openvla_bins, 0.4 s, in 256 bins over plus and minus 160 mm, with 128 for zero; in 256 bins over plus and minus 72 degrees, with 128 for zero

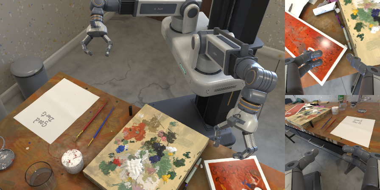R -204 -183 1178, 4 98 -20, -100 4 3, 57, tips 0 -44 144, 12 31 132, -12 31 132. L 270 178 830, -28 90 33, -61 -43 67, 58, tips 0 44 143, 12 -31 132, -12 -31 132. Camera 836, -1 -67 -74

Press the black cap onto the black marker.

151 150 94 120 119 116 77 128 138 120 128 127 129 128 127 129 121 136 129 135 120 123 62 128 118 120 128 134 128 128 134 128
